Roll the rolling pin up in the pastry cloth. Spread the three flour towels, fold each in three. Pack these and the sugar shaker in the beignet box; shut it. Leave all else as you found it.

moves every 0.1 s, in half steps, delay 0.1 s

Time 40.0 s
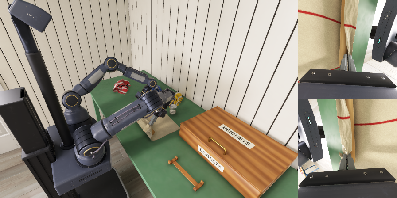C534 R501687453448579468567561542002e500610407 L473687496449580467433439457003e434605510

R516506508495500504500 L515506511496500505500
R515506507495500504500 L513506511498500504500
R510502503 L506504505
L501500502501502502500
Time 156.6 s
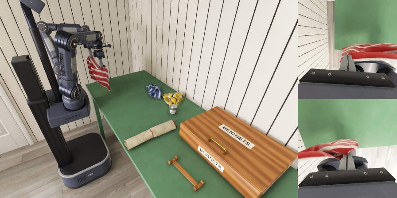C534 R400623549500600500553500415002e385555473 L361623612501600500553500415003e284560595

R445502468 L443500469
R460506475 L459506478
R474508484 L476510483
R483510490 L483510487
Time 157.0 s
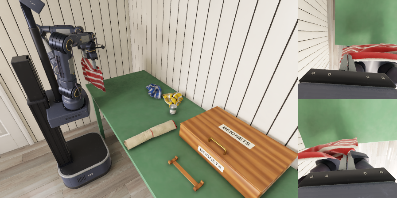C534 R392624544500600500553500415002e383556468 L352624607501600500553500415003e276563594

R483512487 L483510487
R483510487 L482510488
R482510488 L482510488
R482510488 L482510488
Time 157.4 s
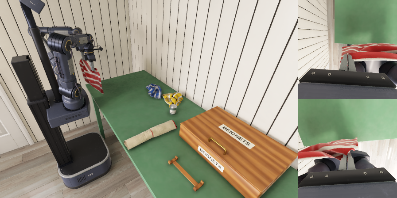C534 R388627542500600500553500415002e382556466 L349627605500600500553500415003e272565593

R485512489 L485510489
R490512493 L490512493
R495514496 L498516497
R499516498 L500516500
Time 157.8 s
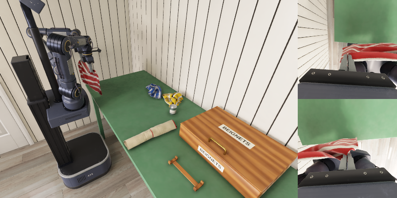C534 R386629540500600500553500415002e381556464 L346629603500600500553500415003e269567592

R503518500 L503516500
R511518505 L511518505
R521520512 L520520510498500501500
R526520516500500503500 L523520515
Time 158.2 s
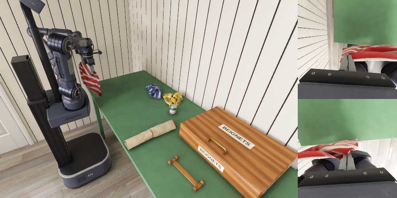C534 R388634542500600500553500415002e382556467 L348634604500600499553500415003e272565593

R526520516 L524520517500498503500
R525520514498500501500 L526520516500498503500
R525520514498500501500 L526518516500500503500
R525520514500500503500 L525518514498500501500
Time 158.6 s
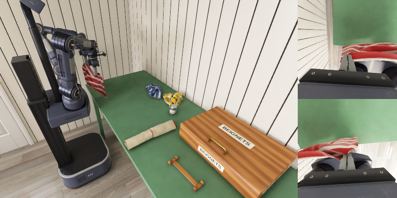C534 R393638545498600498553500415002e384555471 L353638608498600498553500415003e279562594

R525520514500502503500 L525520514498500501500
R525518514 L525520514498500501500
R522518514498500501500 L522518514500500503500
R513510508 L512510506
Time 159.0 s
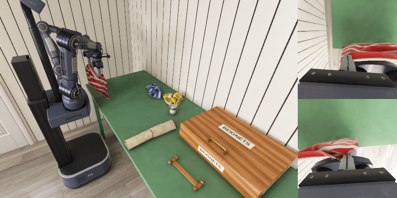C534 R398642548496600498553500415002e387555477 L359643611496600497553500415003e288559595

R504502502 L503502500
hold
hold
hold
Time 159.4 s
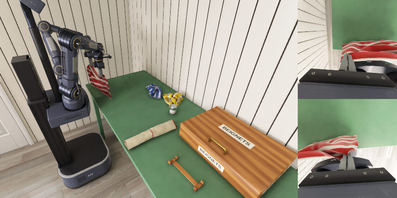C534 R400643549496600497553500415002e388555480 L360644612496600497553500415003e291558596

hold
hold
R511510505498500504500 L511510505497500502500
R521522512496500505500 L522520514496500505500
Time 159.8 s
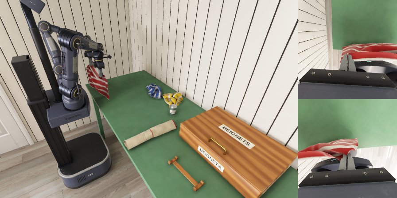C534 R400644549495600497553500415002e388555480 L360644612496600497553500415003e291558596

R530528518496500508500 L528526519496500508500
R529526516497500507500 L527526517497500507500
R526524516496500505500 L528526515496500505500
R526524516496502505500 L526524516496498505500
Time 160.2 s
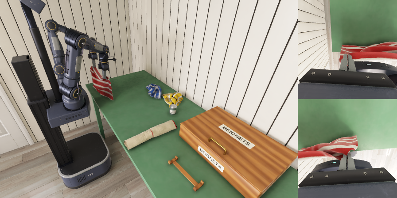C534 R406650553490599494553500415002e393557488 L367650616490599494553500415003e304556598

R526524516496502505500 L526524516496500505500
R526526516497500507500 L526526516496500505500
R526526516497500507500 L526524516497500507500
R526526516496500505500 L526524516496500508500e563510509
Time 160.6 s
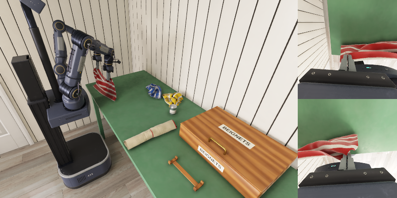C534 R412655557485598491553500415002e399559496 L373655620486599491553500415003e317557600

R526524516496500505500 L526524516495500506500e563512509
R526524516495500506500 L526524516496500505500
R526526516496500508500 L526524516496500505500
R526526516497500507500 L526526516497500507500
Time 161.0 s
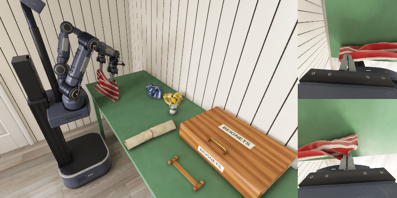C534 R418661561480597487553500415002e404563504 L379661623480597488553500415003e330559603

R525524514496500505500 L525524514497500507500
R522524514495500506500 L524524512495500506500
R522524514496500508500 L522524514495498506500
R522524514496500508500 L522524514496498508500
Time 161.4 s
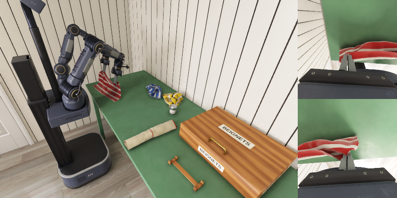C534 R424667564475596484553500415002e410569511 L384667627475596484553499415003e341564606

R522524514495500506500 L521524512496500508500
R524524512496502505500 L524524512496500505500
R524524512497502507500 L522524514496500505500
R522524514496500508500 L522522514496500508500
